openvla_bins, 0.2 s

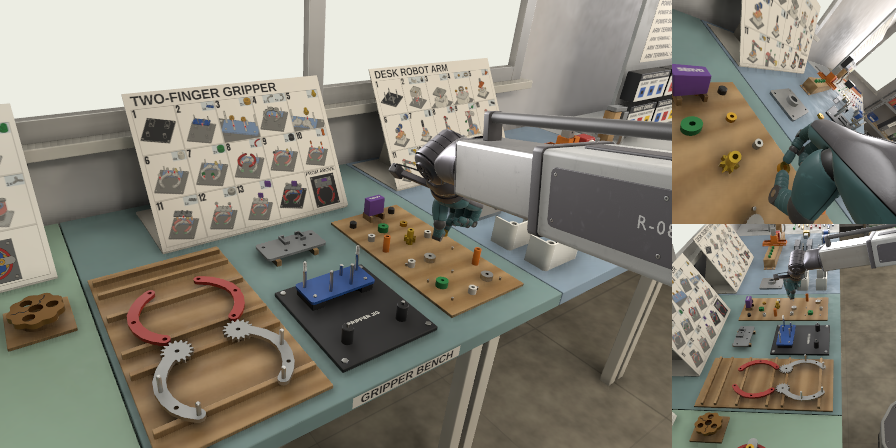R 211 25 983, -5 88 48, 58 -36 73, 0, tips 18 35 104, 19 61 104, 7 33 75, -8 29 68, -17 30 60. Base. Camera 510, 5 -88 -48

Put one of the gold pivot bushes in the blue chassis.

111 120 107 125 152 142 0 128 128 128 128 128 128 128 128 128 128 128 128 128 128 128 128 128 128
